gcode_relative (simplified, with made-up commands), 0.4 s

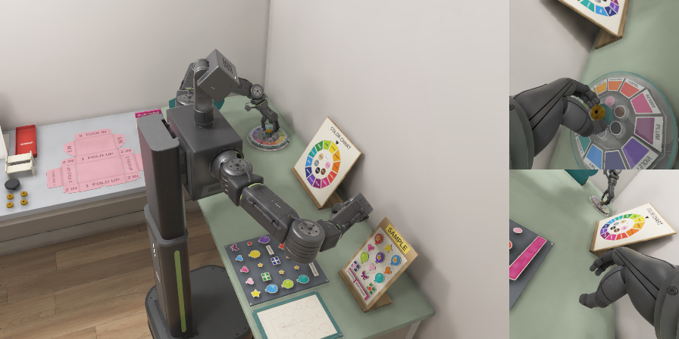R 418 -323 118, 0 0 -100, 35 94 0, 45, tips 12 11 105, 20 68 105, 5 68 105, -8 34 55, -18 33 50. L 526 375 46, -1 2 -100, -61 79 2, 30, tips 13 -18 104, 21 -60 105, 6 -61 105, -8 -36 48, -19 -35 43. Base. Camera -395 -1153 1265, 38 67 -64, 89 -45 5

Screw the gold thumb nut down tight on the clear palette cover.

T2 G91 G1 X-0.5 Y-1.0 Z0.3 A0.0 B0.0 C32.6 S34.9
T2 M100 (ring) 0.1 -0.1 3.4
T2 M100 (little) 1.1 2.1 2.7
